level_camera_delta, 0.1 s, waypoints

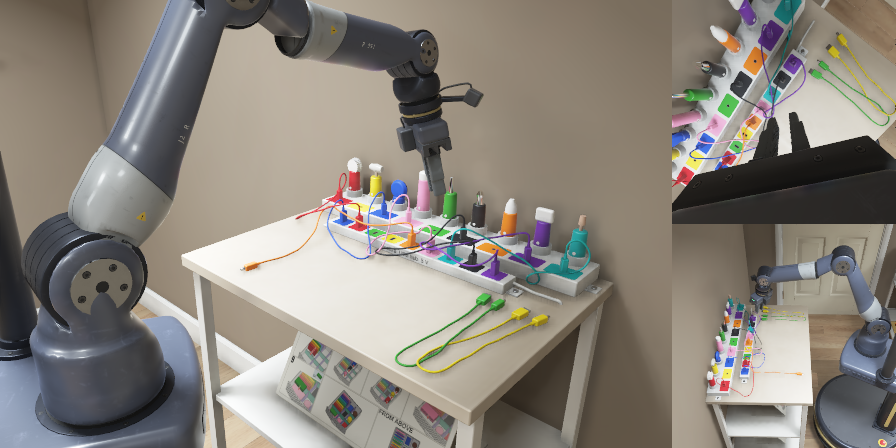R 171 303 931, 25 97 3, 13 0 -99, 18. Base. Camera 481, 0 37 93, 100 0 0

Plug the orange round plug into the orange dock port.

R423500513495490526500 B500499500
